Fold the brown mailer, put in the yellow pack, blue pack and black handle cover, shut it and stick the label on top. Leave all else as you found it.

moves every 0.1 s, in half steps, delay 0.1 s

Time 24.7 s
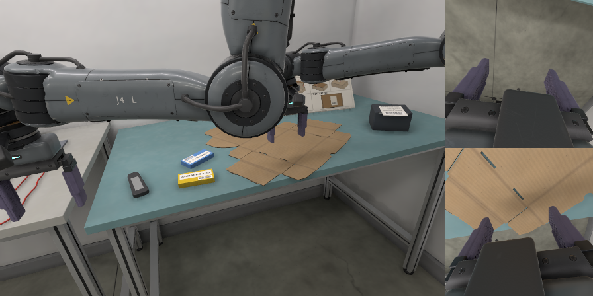C525 R540581425500600500596500527094e613517372 L414566335500600500596500527094e504520327

hold
R500494500 L500494500
R500482500e500482500 L500480500e500482500
R500468500e500464500 L500468500e500464500
R500466500e500460500 L498466499e500460500
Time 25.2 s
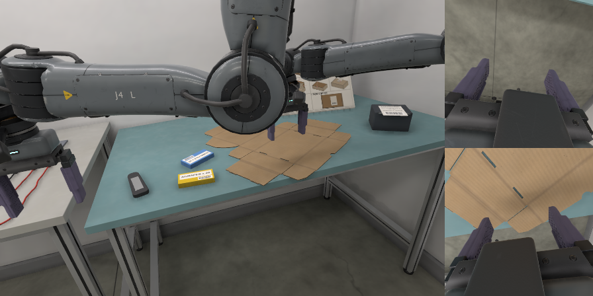C525 R540578425500600500596500527094e614516372 L414563335500600500596500527094e504519327

R500476500e500474500 L500478500e500474500
hold
hold
hold
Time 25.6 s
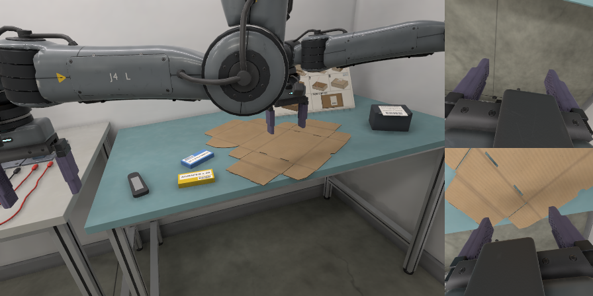C525 R540574425500600500596500527094e614510372 L414559335500600500596500527094e504513327

L500498500
hold
B501499501
B504493508
B510483519
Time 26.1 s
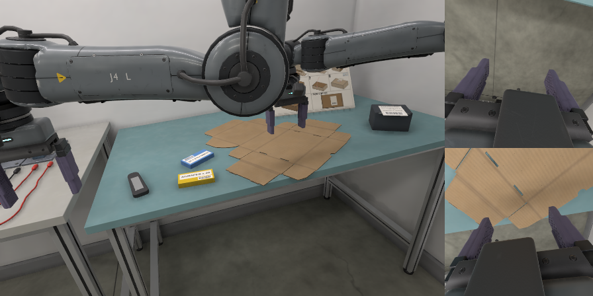C525 R540574425500600500596500527094e614510373 L414559335500600500596500527094e504513327

B516473530
B522464540
B527457548
B531452555
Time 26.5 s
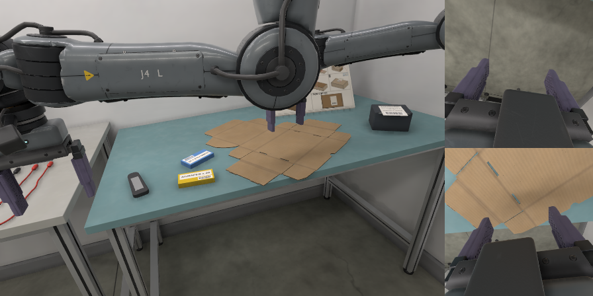C525 R541574432500600500593500537094e619510385 L425559330500600500593500537094e513513331

B534449559
B535447561
B534448560
B533450557
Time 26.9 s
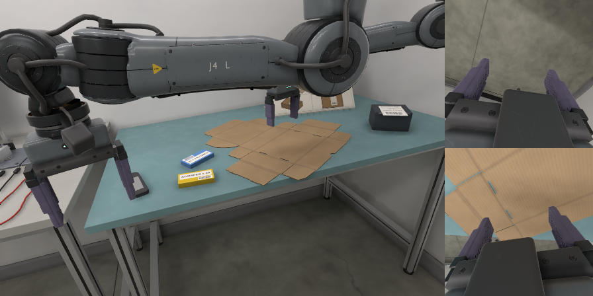C525 R541574445500600500585500553094e626510412 L446559324500600500585500553094e532513340

B530454553
B526460546
B520468537
B514478526
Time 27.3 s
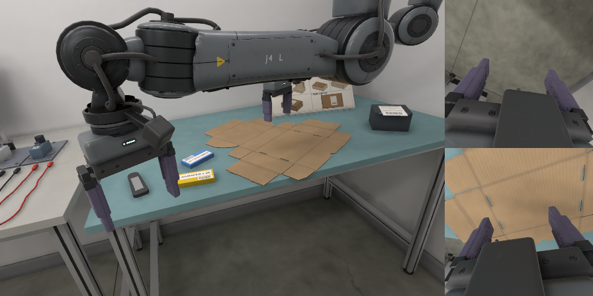C525 R539574457500600500576500565094e628510438 L464559322500600500576500566094e547513352

B508487515
hold
hold
hold
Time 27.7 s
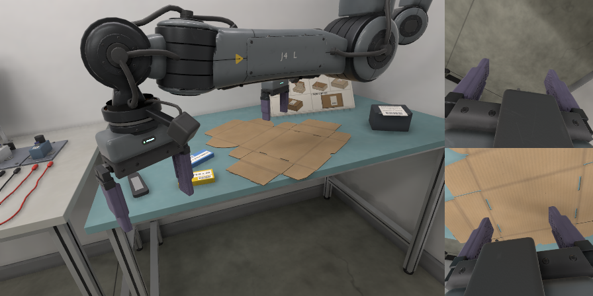C525 R538574459500600500573500568094e627510447 L468559322500600500573500568094e551513356

hold
hold
hold
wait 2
R496498503502500501500
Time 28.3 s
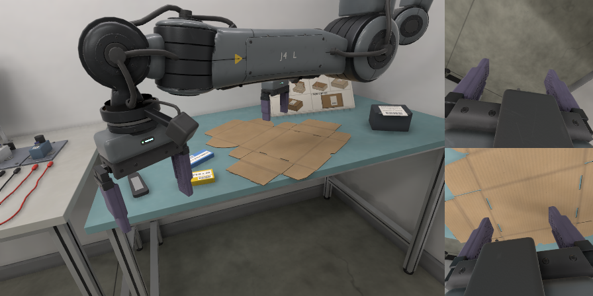C525 R538574459500600500573500568094e628510447 L468559321500600500573500568094e551513356

R488492505504500504500
R478486509509500509500
R467480513513500515500
R461474512513498518500e502498537
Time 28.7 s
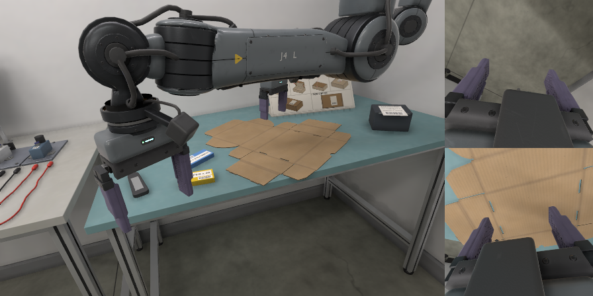C525 R536573460497600504573500568094e627510448 L468559321500600500573500568094e551513356

R459468506514498521500e502496546
R458466504515498523500e503494548
R457466492512494526500e501492552
R463470484507492526500e503488557
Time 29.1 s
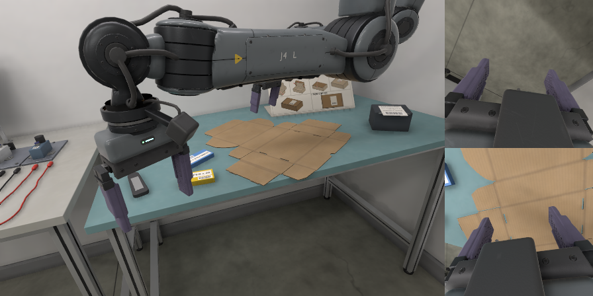C525 R527566462481597515572503569094e627509458 L468559321500600500573500568094e551513356

R476474477504492524500e504486560
R492482467500490522500e507482562
R511494461494488517500e508480564
R531506460491488509500e508476564
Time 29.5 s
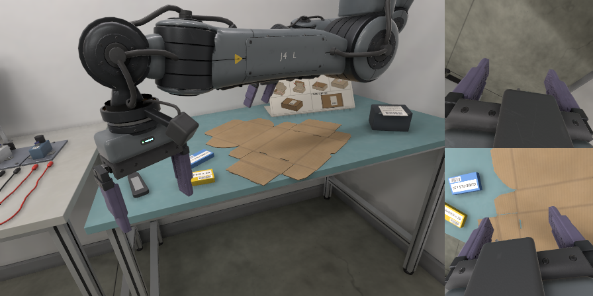C525 R521560456462591517566513574094e628506471 L468559321500600500573500568094e551513356

R551518465487490503500e508474564
R572528471485492495500e511470563
R592534481485494486500e512468557
R605538492486498479500e511468555
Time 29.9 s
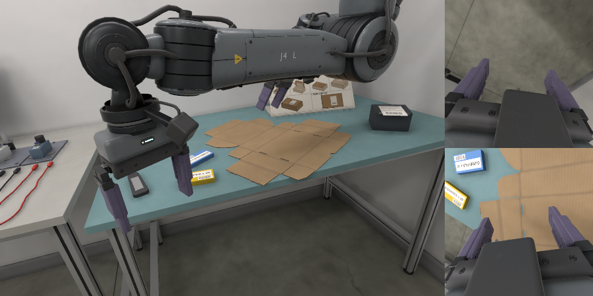C525 R532564449459591507560521577094e630500486 L468559321500600500573500568094e551513356

R612538504490502475500e511468550
R618534514492504471500e511468546
R616528522495506471500e511468541
R609524527496508471500e512472535
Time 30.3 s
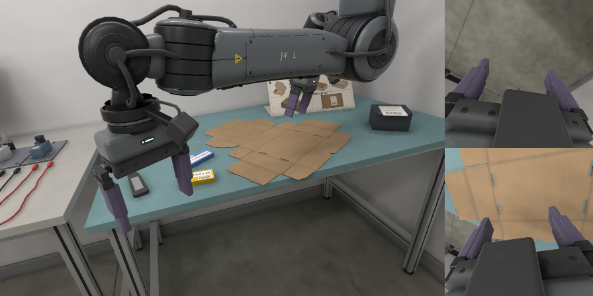C525 R556571449475597499563517575094e633493497 L468559321500600500573500568094e551513356

R598518528498510472500e510476529
R582510527501508476500e506480523
R564506523503506481500e505484518
R545504518502506487500e503488513
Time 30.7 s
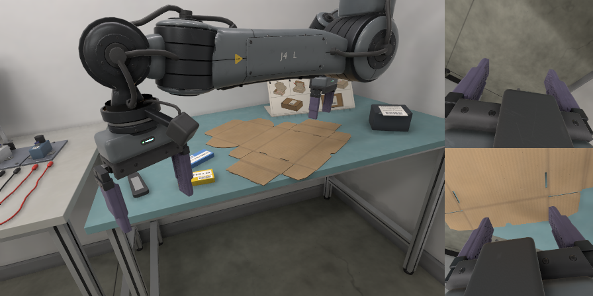C525 R578575455494600499571505571094e636487504 L468559321500600500573500568094e551513356

R524500510501504494500
R508500502500500496500
hold
R498500499500500500500
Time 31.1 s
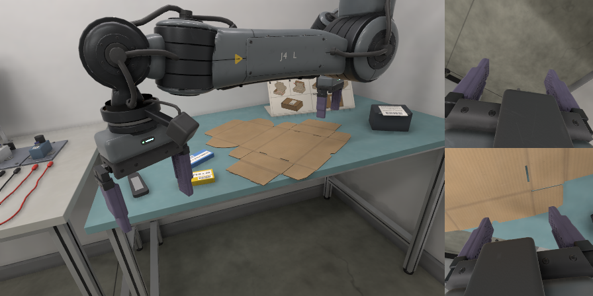C525 R584576457500600500572500569094e637485506 L468559321500600500573500568094e551513356

hold
hold
L497500501
L494498504500502500500
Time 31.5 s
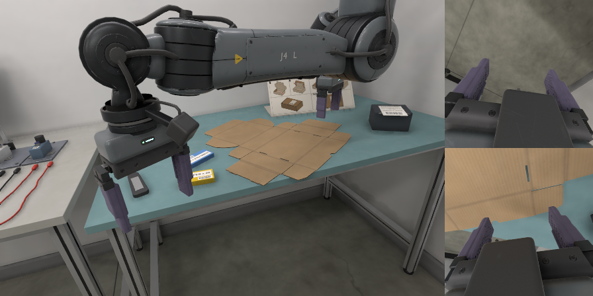C525 R584576457500600500572500569094e637486506 L468559321500600500573500568094e551513356

L488496507497506501500
L480494513495508502500
L474492516495510502500
L471490519495512502500
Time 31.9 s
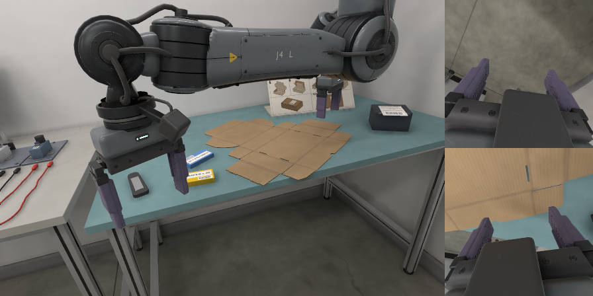C525 R584576457500600500572500569094e637486506 L465558323499600498575502566094e550513355

L466490523492516503500
L462490528490518502500
L459488533490520502500
L457488537489522504500
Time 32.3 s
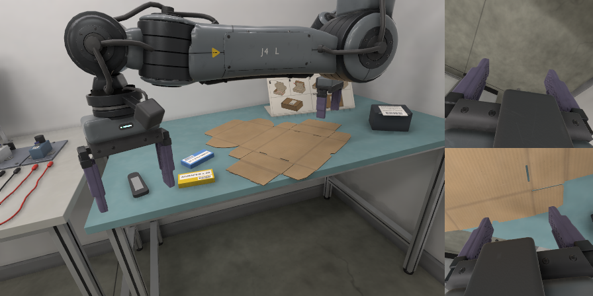C525 R584576457500600500572500569094e637486506 L458556328498600492582506556094e547512351

L459490542487524503500
L462490546486526502500
L463494548484528501500
L468498551481532502500
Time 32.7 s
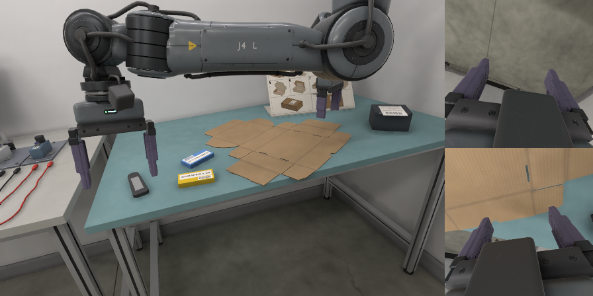C525 R584576457500600500572500569094e637486506 L449553337494598483591513539094e542510346

L473502554481534502500
L481510553480534499500
L489516550479534498500
L496522545477536497500
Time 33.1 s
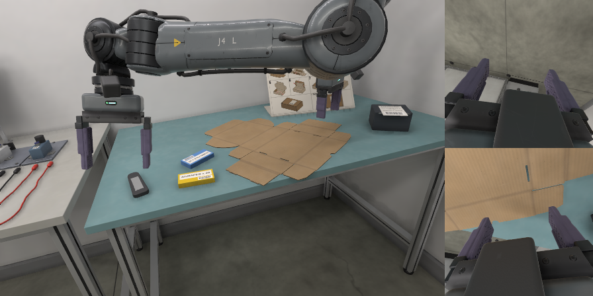C525 R584576457500600500572500569094e637486506 L443554349488595470598517513094e536507340

L506530537473536496500
L515536528471538495500
L523542520473538496500e471478472
L531546518475534497500
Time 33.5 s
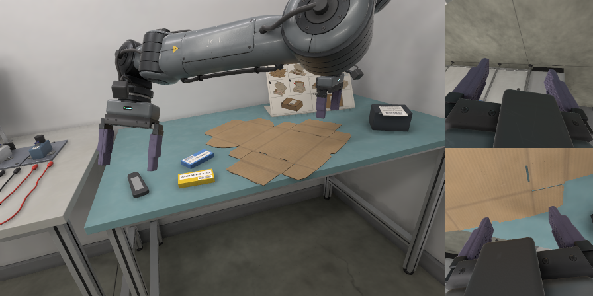C525 R584576457500600500572500569094e637486506 L444560357480587456597513482094e530503332

L536544522480530499500
L543544539488522505500
L550538565504512515500e476484495
L553530591519504521500e477490506
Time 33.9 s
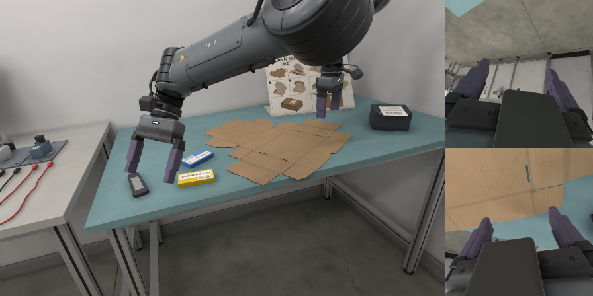C525 R584576457500600500572500569094e637486506 L452570363468579448591509459094e524498327

R499500502 L559522607532496520500e483496512
L566514620540490518500e489500517
L571506622545486513500e490502520
L576500620548482511500e489502522
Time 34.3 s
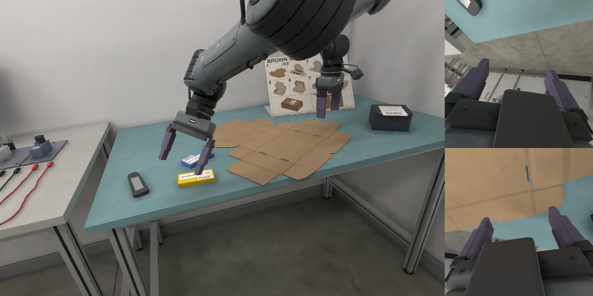C525 R584576457500600500572500569094e637485506 L465576385456582464588532465094e520496329

L584496615548480506500e488502521
L590494607549480500500e487500522
L592492599546480496500e483498521
L592488586544480493500e480496522
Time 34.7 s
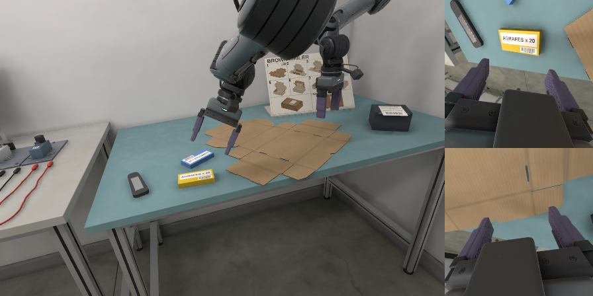C525 R584576457500600500572500569094e637485506 L483575411455588489589545492094e517496334

L592488575540482486500e479492521
L588490561535482484500e476490522
L584492546531484482500e471486522
L578494532526484479500e467482517
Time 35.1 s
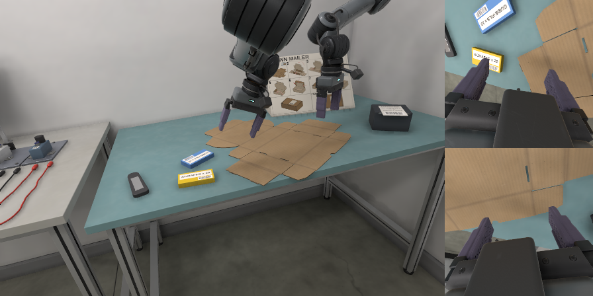C525 R584576457500600500572500569094e637485506 L504573427462592510592536518094e512495339

L569496514520484478500e467478517
L560500501515484478500e465474516
L553504488509484478500e463472515
L543506477504484478500e466470514
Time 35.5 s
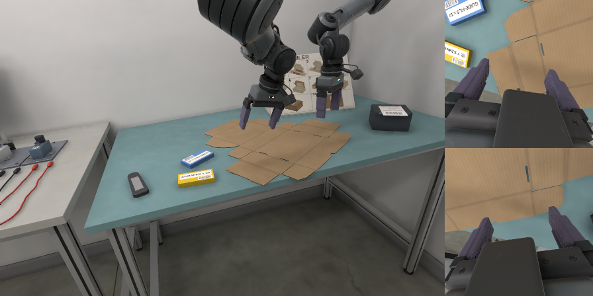C525 R584576457500600500572500569094e637485506 L520572431474594521592518534094e504490343

L537508467501484480500e468470511
L531508460497482483500e471472510
L527508455495482482500e473470509
L521508453493482483500e476472508
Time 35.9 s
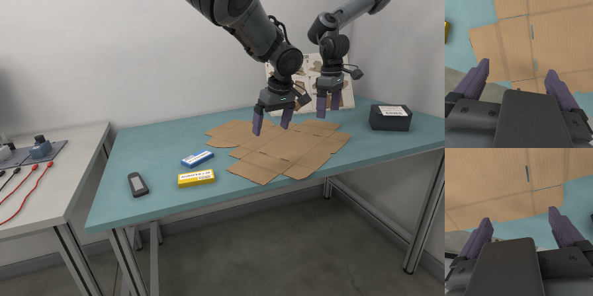C525 R584576457500600500572500569094e637486506 L528574424485597520589504546094e497484346

L518506451491482487500e479476507
L514504449490482488500e482476505
L509504451489482490500e485478504
L507504454489484490500e487480505
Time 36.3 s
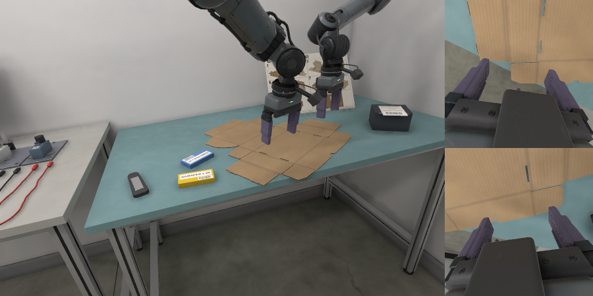C525 R584576457500600500572500569094e637485506 L532575413493599513582498558094e492478347

L507502459490486493500e487482505
L503500462489486495500e489486504
L503500468491488496500e493488501
L502500474493490496500e493490501
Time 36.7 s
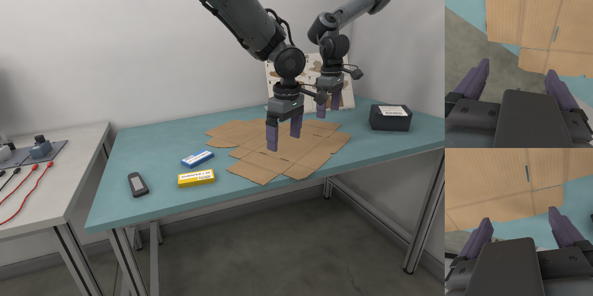C525 R584576457500600500572500569094e637485506 L534576403498600504574499567094e490474347

L501500480495494497500e495492502
L500500487496496498500e496494500
L502500492e497496501
hold
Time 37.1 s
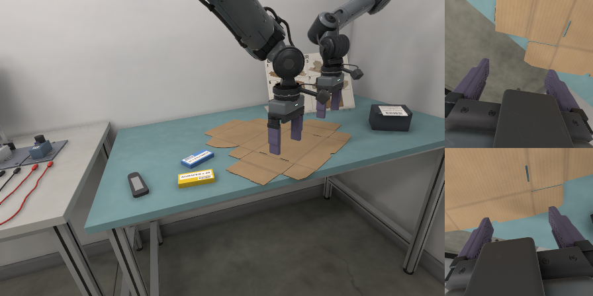C525 R584576457500600500572500569094e637485506 L534576399500600500570500571094e489472347

hold
hold
R500530500 L500530500500498500460
R500558500 L498558499498498499460
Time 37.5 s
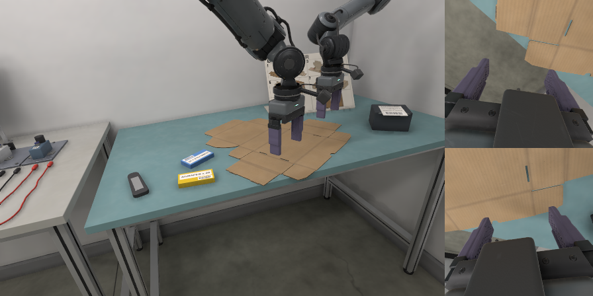C525 R584576457500600500572500569094e637485506 L534576399500600500570500572094e488472348

R503568499 L502568496498500499460
R498562499 L500562500500500500460
R500538500 L500538500500500500460
L500512500502500501460
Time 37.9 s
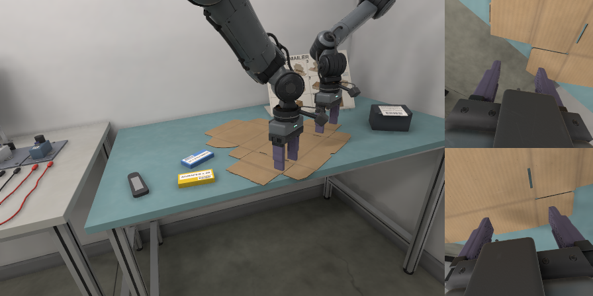C525 R584590457500600500572500569094e637490502 L534590398500600499569501572051e492478349

R499500502 L499500502502500501460
L498498499500500500470
hold
L500500500
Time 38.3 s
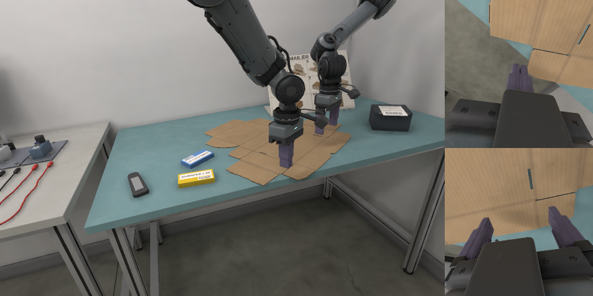C525 R584591457500600500572500569094e638490501 L534591398500600500569500572000e492478349

R500508500e496498503 L500506500
R503542499e494506490 L500536500e507512512
R503572499e493518479 L500562500e516524521
R504552497e495514482 L504554500
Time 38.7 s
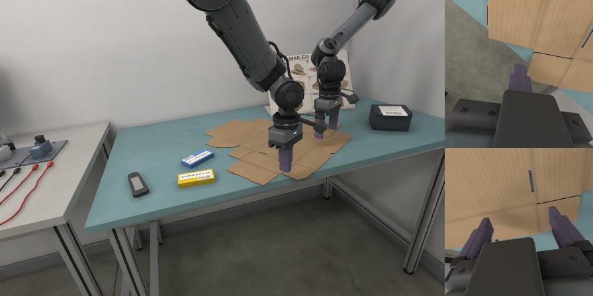C525 R584597457500600500573500569094e637490501 L534596398500600499569500572000e493479351

R502518501e500504496 L505532503
Re501498503 L505518507
R499500502 L506510510
R501502498 L509504509
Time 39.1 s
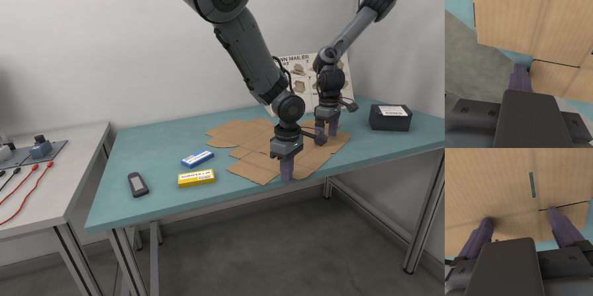C525 R585602457500600500572500569094e636492498 L535603399500600499569500572000e496483354

R501506498 L510502512
R503510499 L509502509
R502510501 L508502506
R504512500 L506502505
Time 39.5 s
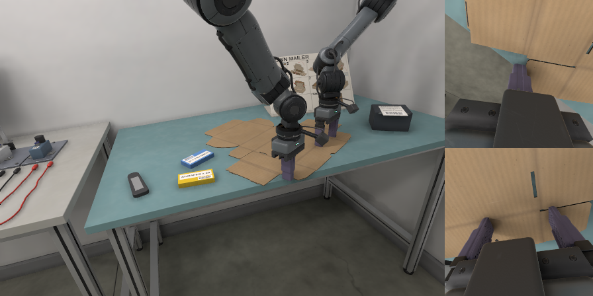C525 R584602457500600500572500569094e636493498 L536603401500600499569501572000e497485355

R504516500 L508500506
L510492507
L509484509
L511472510
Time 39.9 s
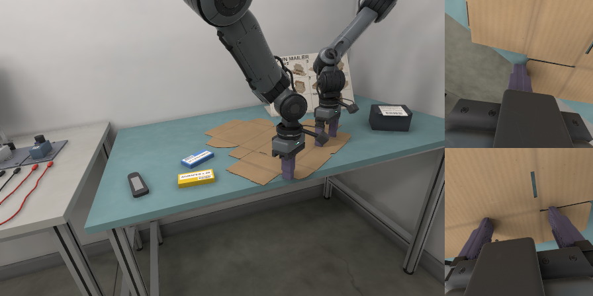C525 R584602457500600500572500569094e636493498 L536602401499600499569502572000e497485356

L513464513
L518460518
L522458522
L528460529e495496515
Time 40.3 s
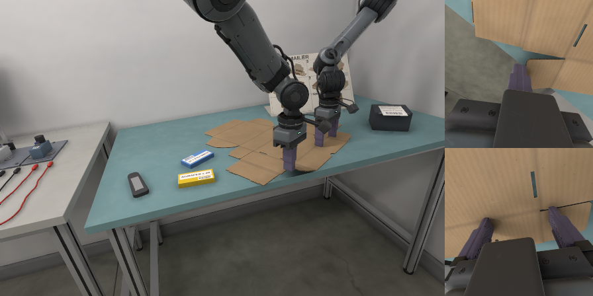C525 R584602457500600500572500569094e636493498 L537595402499600498569502572000e496483355

L534462535e498500526
L543468544
L548478551
L549490549507500495500
